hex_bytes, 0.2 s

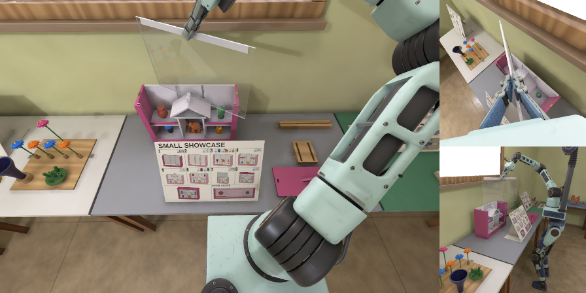R -87 235 556, -54 78 32, 50 -1 86, 4. Base. Camera 810, 0 83 56, 100 0 0

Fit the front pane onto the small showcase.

8B079F8E993680769CFFC800800800
